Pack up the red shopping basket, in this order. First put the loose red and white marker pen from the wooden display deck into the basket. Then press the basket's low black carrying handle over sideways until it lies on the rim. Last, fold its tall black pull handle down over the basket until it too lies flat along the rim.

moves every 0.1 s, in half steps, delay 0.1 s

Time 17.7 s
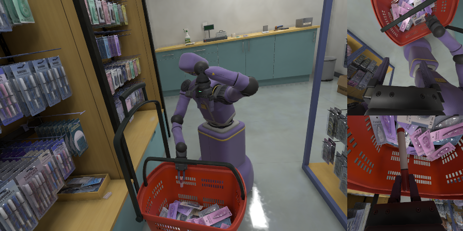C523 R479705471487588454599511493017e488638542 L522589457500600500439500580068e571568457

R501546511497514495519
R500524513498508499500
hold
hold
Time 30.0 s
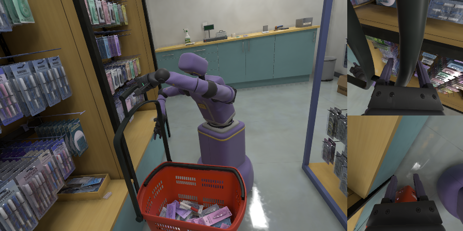C523 R440681567466593514582522553036e463606608 L439556472412530538472405510043e529567466

hold
hold
L508500499
L539502489501502496496
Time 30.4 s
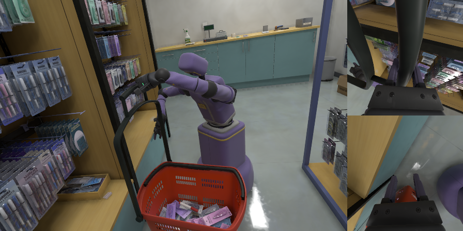C523 R440681567466593514582522553036e463606608 L439556472412530538472405510028e530567466

L573504476499506492500
L596510469499506489500
L602514467500506487500
L602520467499506486500
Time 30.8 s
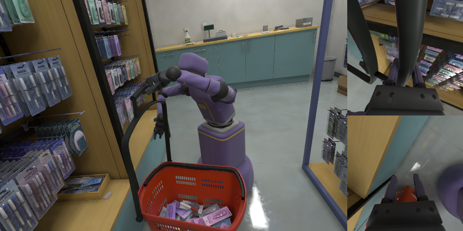C523 R440681567466593514582522553036e463606608 L455557466415534540468406512028e541569459

L602524467499504486507
L602528467499504486506e571518482
L600532467499502486510e569520488
L600534467499502486503e565524492
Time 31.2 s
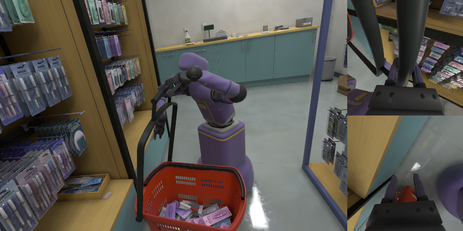C523 R440681567466593514582522553036e463607608 L479563458419543541460410515028e563574453

L598538469499502486500e565526498
L596542469496502486500
L596544469495500488500
L596548469495500488500
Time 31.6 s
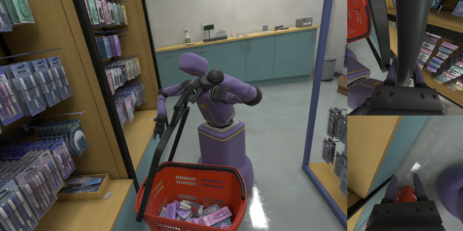C523 R440681567466593514582522553036e463607608 L498572452423549541453413517031e574579453

L593552469496500486500
L589556471496500486500
L586560471495500485500
L584564473495500485500
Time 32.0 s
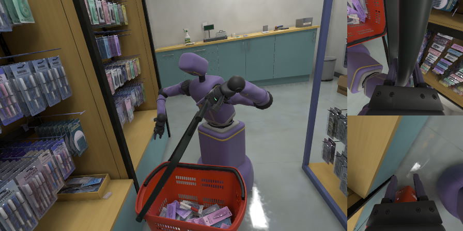C523 R440680567466593514582522553036e463607608 L517584446428557538445418519031e587587456

L582566473495500485500
L579570473495500485500
L578574474493500483500
L576576476493500483500
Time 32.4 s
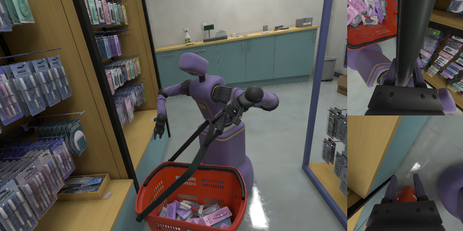C523 R440680567466593514582522553036e463607608 L535599440434566536437425521031e597592462

L573578476493500483500
Re498504496 L571580476494500482500e515516513
L566582478494500482494
L564584478493500481500
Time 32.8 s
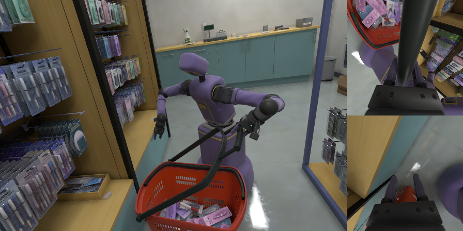C523 R440680567466593514582522553036e463607608 L551617434442575533429434524031e603596467

L562588480494502479500
L558590482493502481497
L554592483493500481500
L548592484491500479497
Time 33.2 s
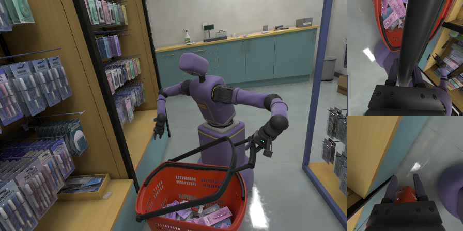C523 R440680567466593514582522553036e463607608 L564638430453583531421445526027e605597469

L546594484491500479500
L541598486491500479506
L539598486489502480500
L536598486489502480500
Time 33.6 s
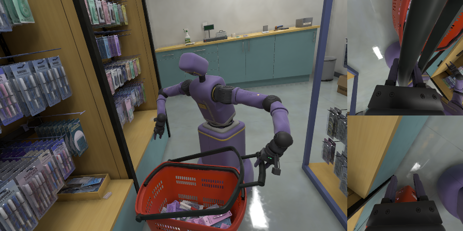C523 R440680567466593514582522553036e463607608 L573660427465590527414458528027e602597466

L532600488487500478500
L529600488484500478500
L525600490484502478500e434538467
L518592492484502481500e443554480
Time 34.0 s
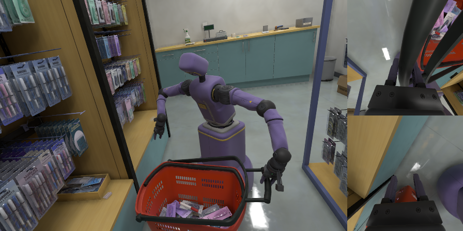C523 R440680567466593514582522553036e463607608 L580682424479596520408473530028e592599459

L510586495485500484500e456564493
L505568497488500487500e466558502
L504550498491502489500e475550508
L502526501e485526505
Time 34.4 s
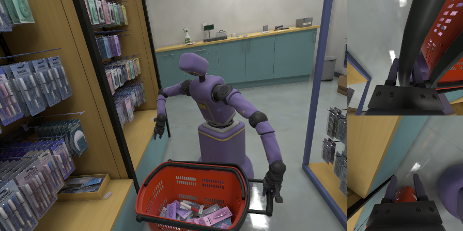C523 R440680567466593514582522553036e463607608 L582700423490599512406487531028e581614457

hold
hold
L500498500
hold
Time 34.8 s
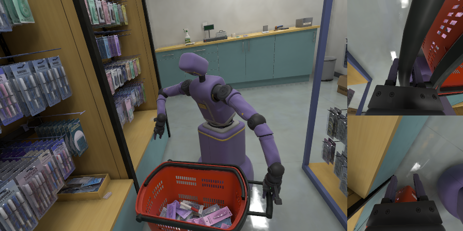C523 R440680567466593514582522553036e463607608 L582702423490599511406487531028e581614457

hold
hold
hold
L498496499
L497496500
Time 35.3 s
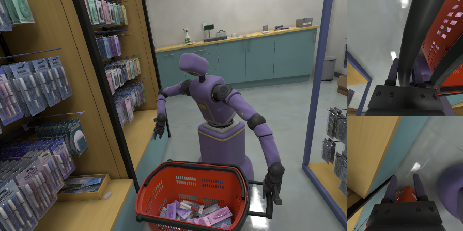C523 R440680567466593514582522553036e463607608 L582702423490599511406487531028e581615457

hold
hold
hold
L500496500497502500523
hold
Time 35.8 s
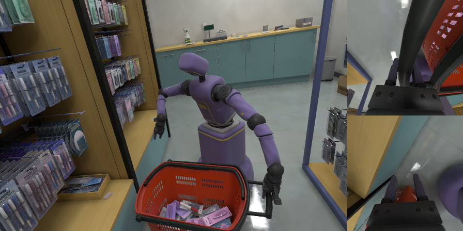C523 R440680567466593514582522553036e463607608 L582702423490599511406487532028e581614457

hold
L500498503498500499500
hold
hold
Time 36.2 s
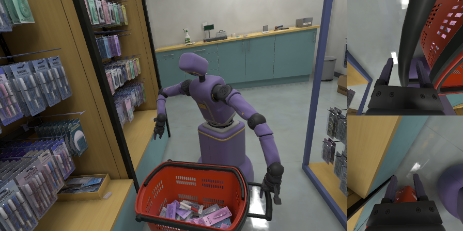C523 R440680567466593514582522553036e463607608 L581701423491599510406488532051e581614457

L503486500
L504462498
L505434494
L507410492
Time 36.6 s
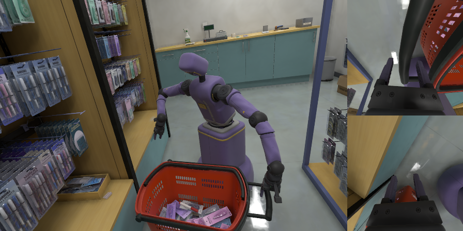C523 R440680567466593514582522553036e463607608 L582698423491599510406488532051e583610457

L507396495
L505392497
L504416498
L503460500
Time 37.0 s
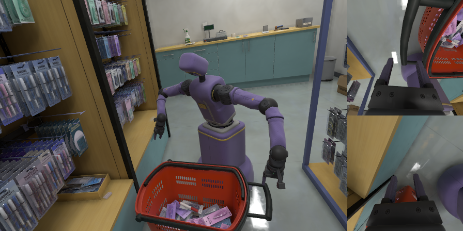C523 R440680567465593514582522553036e463607608 L583677421491599509406488532051e597597462

L502490501
hold
hold
hold
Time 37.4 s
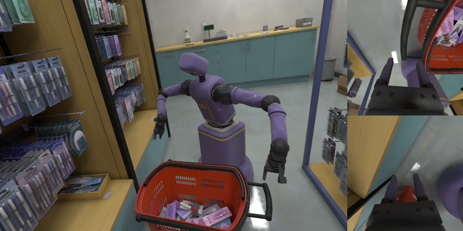C523 R440680567466593514582522553036e463607608 L584672421491599510406488532051e599596463

hold
hold
hold
hold
